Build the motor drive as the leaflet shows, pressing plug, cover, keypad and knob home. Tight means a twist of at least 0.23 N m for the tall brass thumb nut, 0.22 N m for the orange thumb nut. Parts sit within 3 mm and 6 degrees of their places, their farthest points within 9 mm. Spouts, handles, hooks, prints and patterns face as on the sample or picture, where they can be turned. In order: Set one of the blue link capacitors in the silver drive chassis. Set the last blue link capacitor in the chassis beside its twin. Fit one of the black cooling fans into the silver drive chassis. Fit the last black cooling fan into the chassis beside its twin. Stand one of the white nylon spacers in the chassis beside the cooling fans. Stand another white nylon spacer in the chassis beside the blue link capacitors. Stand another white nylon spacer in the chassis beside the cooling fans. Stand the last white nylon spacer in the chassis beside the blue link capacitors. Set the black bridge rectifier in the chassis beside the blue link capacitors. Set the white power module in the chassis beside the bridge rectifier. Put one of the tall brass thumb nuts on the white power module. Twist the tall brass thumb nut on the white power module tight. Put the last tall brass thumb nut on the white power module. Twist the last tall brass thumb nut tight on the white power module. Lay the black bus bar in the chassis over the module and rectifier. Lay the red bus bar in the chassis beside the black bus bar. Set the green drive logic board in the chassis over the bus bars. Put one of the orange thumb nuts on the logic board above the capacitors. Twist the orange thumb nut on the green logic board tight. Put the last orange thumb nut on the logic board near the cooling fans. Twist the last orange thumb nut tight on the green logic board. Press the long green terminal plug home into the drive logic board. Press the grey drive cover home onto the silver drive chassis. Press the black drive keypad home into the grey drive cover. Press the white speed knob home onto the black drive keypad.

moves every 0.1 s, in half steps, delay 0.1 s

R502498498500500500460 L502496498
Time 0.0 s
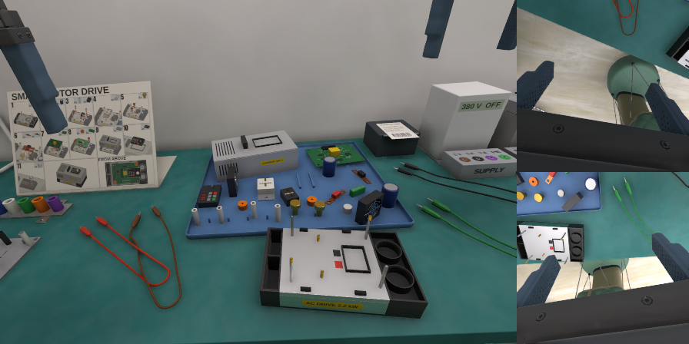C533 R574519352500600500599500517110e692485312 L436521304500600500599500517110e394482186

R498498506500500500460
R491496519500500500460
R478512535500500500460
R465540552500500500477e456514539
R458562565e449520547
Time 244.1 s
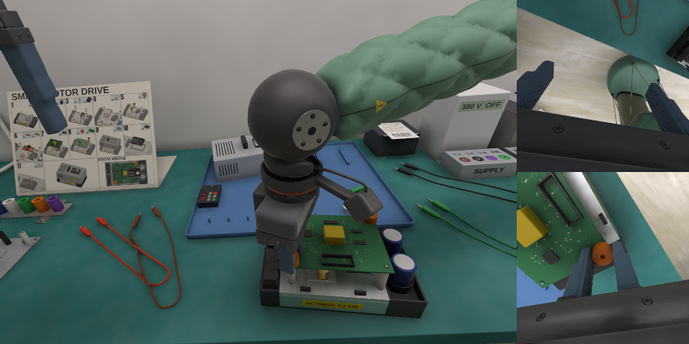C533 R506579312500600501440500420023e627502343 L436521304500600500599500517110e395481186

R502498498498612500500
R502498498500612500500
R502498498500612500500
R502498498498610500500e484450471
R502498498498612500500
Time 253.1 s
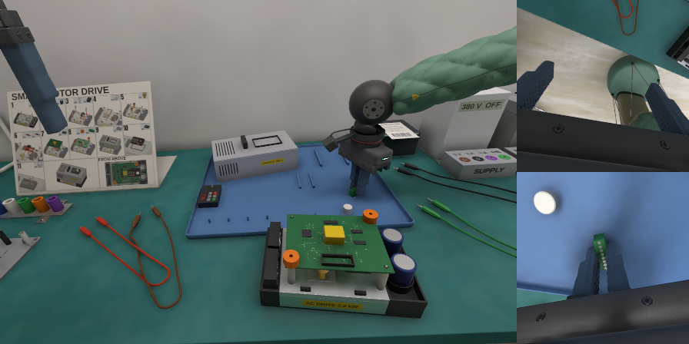C533 R554599377500600500457500590010e664499335 L436521304500600500599500517110e394481186

hold
R502478494500496500500
R497454488500488500500
R488432471500468500500
R479420449500446500500
R474426437500432500500
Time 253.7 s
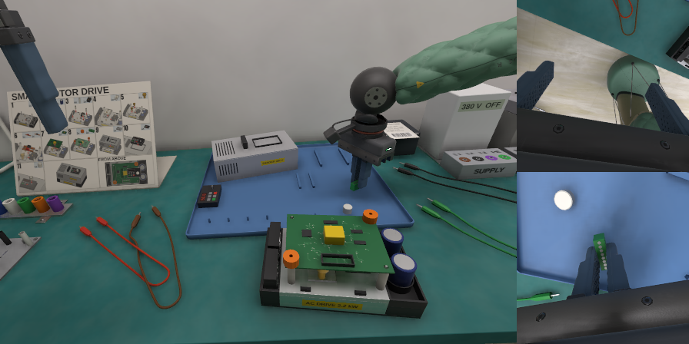C533 R552590375500600500446500584010e666496333 L436521304500600500599500517110e394482185

R472440433500426500500
R470452432500422500500e488498505
R470460432498422500500e484500507
R470464430498424500500e482506509
R468468428500422502500e479510511
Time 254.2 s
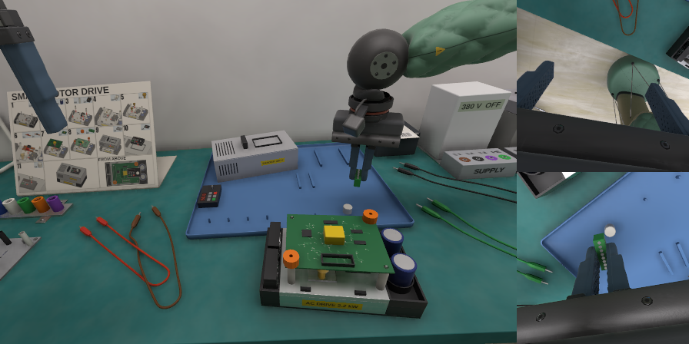C533 R543574355500600500402500522010e664493331 L436521304500600500599500517110e394481186

R470472430500422500500e477510513
R470476432500424500500e473510516
R470478430500422500500e469514518
R470482430500422500500e467516520
R470486430498422500500e463518520
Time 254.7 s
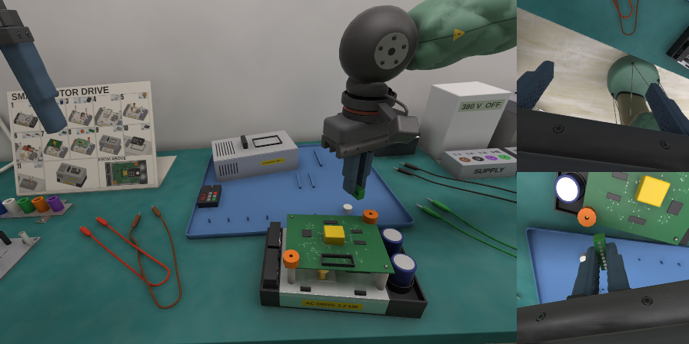C533 R535568337500600501410501457010e660494333 L436521304500600500599500517110e394481186

R470488432498424500500e463520522
R470496432500424502500e459524522
R470502432500426502500e455524523
R474514437500432500500e455528525
R481524451498446500500e459530522
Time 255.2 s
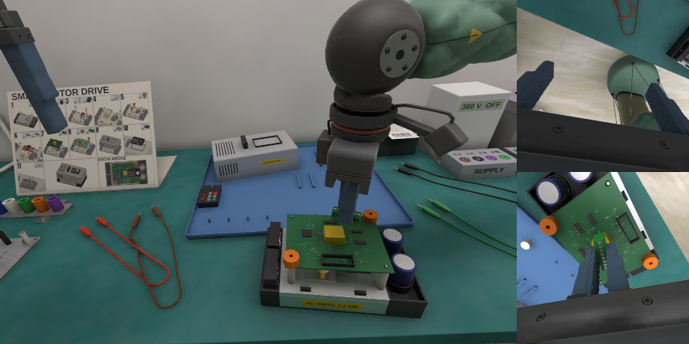C533 R526566318500600501463500407010e650498338 L436521304500600500599500517110e394481186

R490528473498470500500e473528518
R497530488500488500500
R502518496
hold
hold
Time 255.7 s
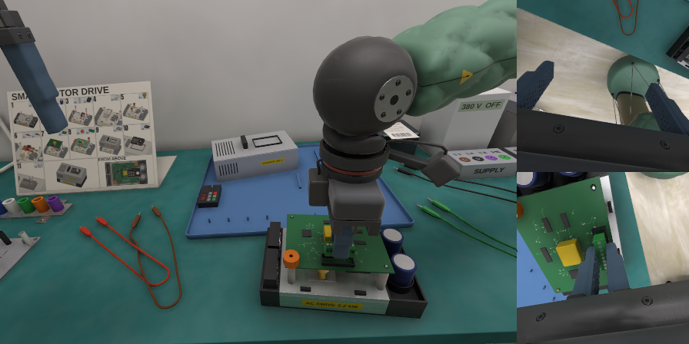C533 R523574312500600500489500401010e644503341 L436521304500600500599500517110e395481186

R500504498
R500510500
R500512500
R502510500
hold
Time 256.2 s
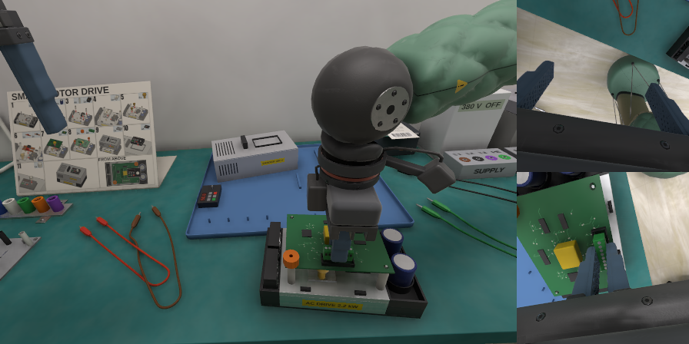C533 R523576312501600500488500401010e644504342 L436521304500600500599500517110e395481186

hold
hold
R502504498
R502506498
R502510498
R502512500
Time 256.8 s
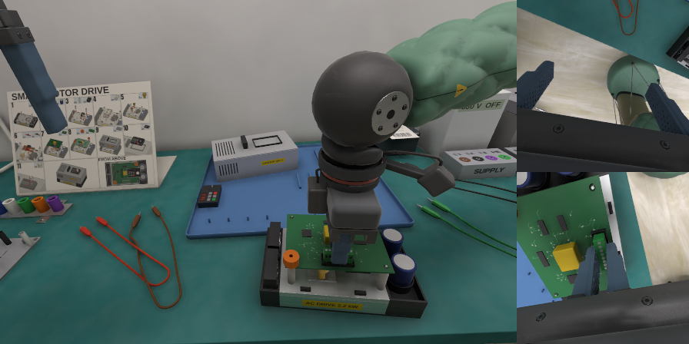C533 R523576312500600500488500401010e644504342 L436521304500600500599500517110e394481186

R502514500
R502516500
R502518498
R502520498
R502520500
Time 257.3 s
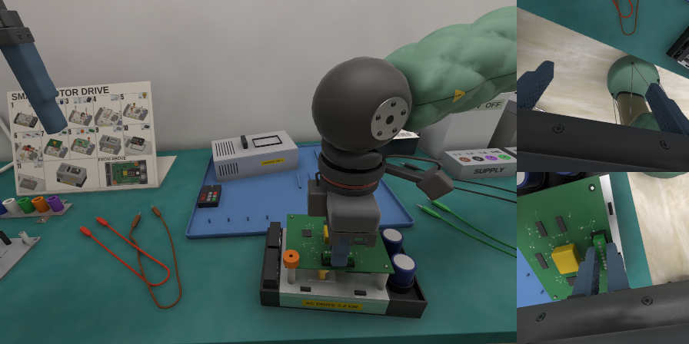C533 R523577312500600500488500401010e643505343 L436521304500600500599500517110e394481186

R502522500
R502526500
R502528500
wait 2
R502522498
R502514498
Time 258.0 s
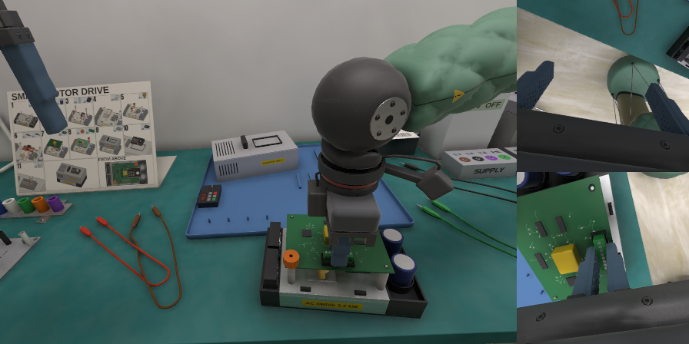C533 R523577312500600500488500401010e643505343 L436521304500600500599500517110e394481186

R502506498
R502498498
R502494498
R502492498
hold
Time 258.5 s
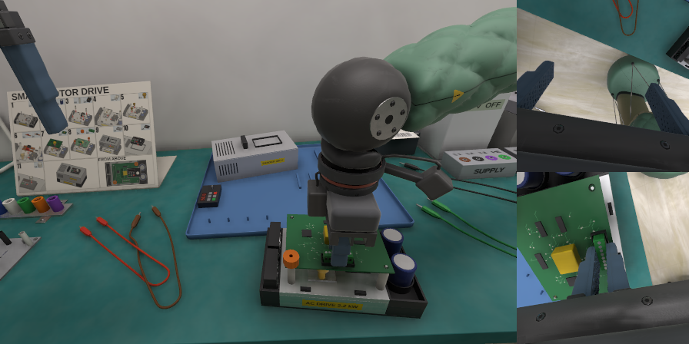C533 R523577312500600500488500401010e644505343 L436521304500600500599500517110e395481186

hold
R502494498
R502496498500500500510
R502498498500500500508
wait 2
R502498500
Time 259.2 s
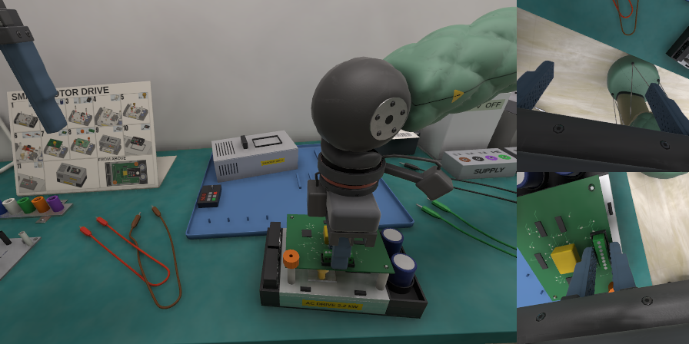C533 R523577312500600500488500401018e643505343 L436521304500600500599500517110e394481186

hold
hold
hold
R502478498
R500458502500502502500e500484492
R493452524500510502500
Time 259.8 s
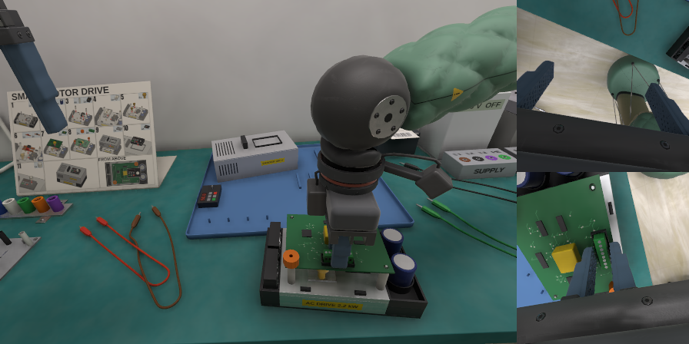C533 R523576312500600500488500401018e644505342 L436521304500600500599500517110e395481186

R485456551500518500500
R474466576500524500500
R467474594500530500509
R466484600500534500500e468498504
R466488600502534500500
